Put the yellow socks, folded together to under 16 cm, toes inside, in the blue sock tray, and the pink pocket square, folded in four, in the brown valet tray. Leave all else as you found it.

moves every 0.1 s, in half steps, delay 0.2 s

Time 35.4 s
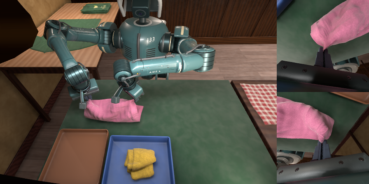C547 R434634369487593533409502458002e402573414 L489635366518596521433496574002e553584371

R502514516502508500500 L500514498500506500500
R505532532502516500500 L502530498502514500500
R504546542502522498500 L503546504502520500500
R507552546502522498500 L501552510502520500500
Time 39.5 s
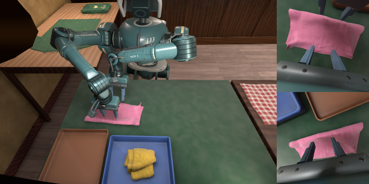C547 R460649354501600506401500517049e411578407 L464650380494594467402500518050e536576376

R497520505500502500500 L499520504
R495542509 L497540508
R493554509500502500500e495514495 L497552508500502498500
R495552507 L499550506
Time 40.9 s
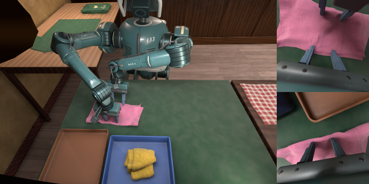C547 R458663356501600505402500519049e409583405 L463663382494594466402501519050e531582375

R500506500502500500490 L500506498500500502490
R502506500502500498490 L500506500502500500490
R500508500500500498490 L498504500502500500490
R500506500500500500490 L498506500500500500490
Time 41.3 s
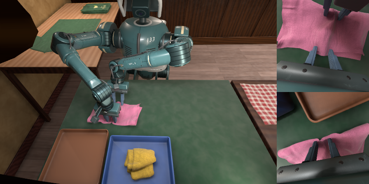C547 R458663356500600505402500519030e409583405 L464663382494594466402500518031e531581375

R502506502502498500490 L500508500500500500490
R502506500502498500492 L500506500502500500490
R500504500502500500494 L500502500502500500493
R500488500500500500495 L500488500502500500494
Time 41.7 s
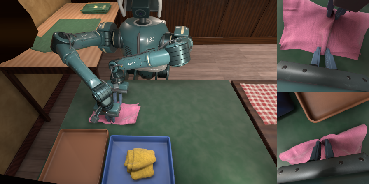C547 R458663356501600505402500519012e409583405 L463663382494594465402501518013e531581376

R500470500 L500472502500502500494
R500458500 L500462502500502500495
R500462500 L500464500
R500476498 L500478498
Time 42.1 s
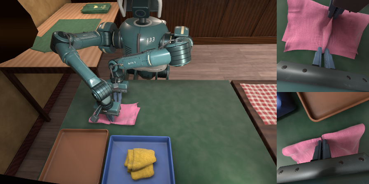C547 R458660356501600505402500519003e409582406 L463660382494594466402501519008e532580376

hold
hold
hold
hold
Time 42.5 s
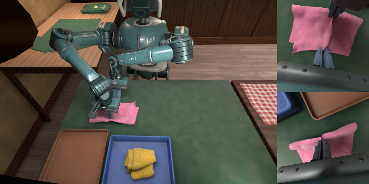C547 R458655356501600505402500518003e409580407 L463655382494594466402501519007e533578376

hold
R496478499498506498500 L500478498498506500500
R487452496496514499500e492474517 L497452492496512501500
R479424493494520499500e490460528 L496422486494520501500
R472408490492526499500e487456534 L493408481492528499500
R463414485490532498500e483462535 L490414473490532498500
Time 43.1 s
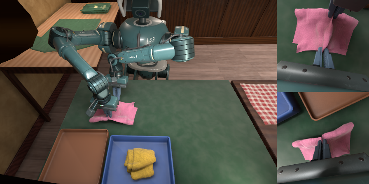C547 R457650355502600503403501523003e408577409 L463650381493593465403501523007e535576377

R457428482487534496500 L485428466488534498500
R452442477487536496500 L480440461486536498500
R452448477488536498500 L478446461485536496500e511486506
R452454475487534496500 L479454457485534496500
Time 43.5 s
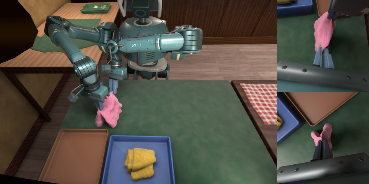C547 R449632352503600495410505544003e404569416 L461632375485591461410504544007e541570379

R451460471485534494500 L479460451483534496500
R454474462483534494500 L477474443483534494500
R457484456483534494500 L478482434483534492500
R459488454483532492500 L477488429482532490500
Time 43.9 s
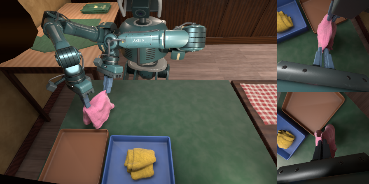C547 R439622347504599484425514565003e400566422 L456622366477587456425513565007e543568379

R456490452482532490500 L479490426482532490500e495512495
R458492450482532490500e496502501 L479492426480532491500e493512495
R462494447480532491500e500502498 L480494422480532491500e491516493
R467498442478530489500e499508494 L481500416480530489500
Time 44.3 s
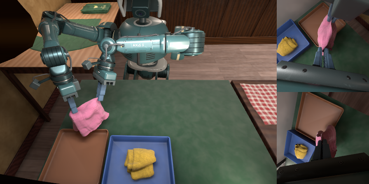C547 R430619337504596471444527579003e398567423 L451619351471583452444526579007e542571377

R469506440478528487500 L483506412478528487500
R472508435476528487500 L483510410476528485500
R474510433476528487500 L484510407476526485500
R478512431476526487500 L486512403476526485500
